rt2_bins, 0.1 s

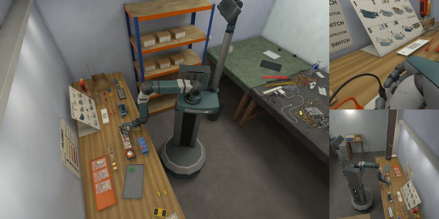R 216 -582 42, 64 -43 -64, -56 -83 0, 13, tips 18 27 106, 18 66 108, 6 44 72. Base. Camera 1029 -131 1311, -66 -6 -75, -9 100 0

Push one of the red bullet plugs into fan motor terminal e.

0 127 129 135 128 128 128 216 128 128 128 128 128 128 128 128 128 128 128 128
